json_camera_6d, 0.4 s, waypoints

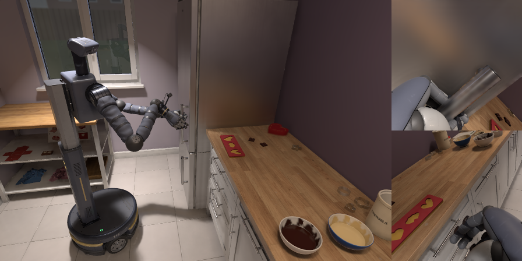R -69 -44 1448, 64 40 66, 46 49 -74, 64, tips 16 -12 123, 21 68 125, 4 68 125, -12 50 119, -25 51 105. L -77 -104 1705, 79 41 -46, -60 35 -72, 0, tips 15 -49 121, 22 -49 125, 5 -44 122, -11 -41 118, -27 -53 109. Base. Camera 764, 2 -89 -45
{"right": {"position": [-0.069, -0.044, 1.448], "rotation": [0.622, -0.773, -0.127, 0.456, 0.489, -0.744], "gripper": 0.064, "thumb": [0.016, -0.012, 0.123], "index": [0.021, 0.068, 0.125], "middle": [0.004, 0.068, 0.125], "ring": [-0.012, 0.050, 0.119], "little": [-0.025, 0.051, 0.105]}, "left": {"position": [-0.077, -0.104, 1.705], "rotation": [0.132, -0.842, -0.523, -0.601, 0.352, -0.718], "gripper": 0.000, "thumb": [0.015, -0.049, 0.121], "index": [0.022, -0.049, 0.125], "middle": [0.005, -0.044, 0.122], "ring": [-0.011, -0.041, 0.118], "little": [-0.027, -0.053, 0.109]}, "base": [0.000, 0.000, 0.000]}

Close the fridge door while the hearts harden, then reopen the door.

{"right": {"position": [-0.071, -0.045, 1.448], "rotation": [0.620, -0.774, -0.127, 0.456, 0.488, -0.745], "gripper": 0.064, "thumb": [0.016, -0.011, 0.124], "index": [0.021, 0.068, 0.125], "middle": [0.004, 0.067, 0.125], "ring": [-0.012, 0.051, 0.119], "little": [-0.024, 0.050, 0.106]}, "left": {"position": [-0.081, -0.105, 1.706], "rotation": [0.135, -0.844, -0.520, -0.595, 0.350, -0.723], "gripper": 0.000, "thumb": [0.025, -0.088, 0.090], "index": [0.017, -0.019, 0.108], "middle": [0.005, -0.035, 0.117], "ring": [-0.011, -0.041, 0.119], "little": [-0.027, -0.050, 0.108]}, "base": [0.000, 0.000, -0.001]}
